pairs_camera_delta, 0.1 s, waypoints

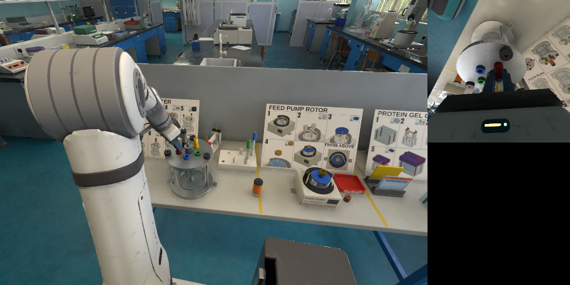R -135 15 752, 26 60 75, -65 -46 60, 14. Base. Head -80 37. Camera 1458, 0 -80 -60

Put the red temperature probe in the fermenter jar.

position x=+1 y=+0 z=+0 rotation rx=-0.2 ry=+0.1 rz=-0.1 grip=+8 | base forward=+0 left=+0 turn_left=+0.1 | head pan=+0.7 tilt=+0.0
